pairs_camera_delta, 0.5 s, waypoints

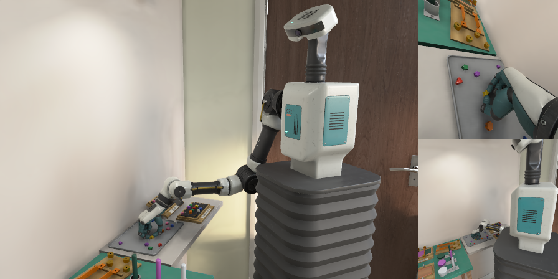R -234 389 1262, -3 98 17, -88 5 -47, 3, tips 18 30 106, 19 53 108, 7 43 74, -10 40 66, -21 39 59. Base. Camera 1445, 0 -98 -19

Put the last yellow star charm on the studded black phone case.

position x=+1 y=-19 z=-2 rotation rx=+0.0 ry=-1.0 rz=-0.2 grip=-3 thumb thumb_x=+0 thumb_y=+2 thumb_z=-1 index index_x=+0 index_y=-2 index_z=-1 middle middle_x=-1 middle_y=+0 middle_z=-3 ring ring_x=+0 ring_y=+0 ring_z=-2 little little_x=+1 little_y=+0 little_z=-2
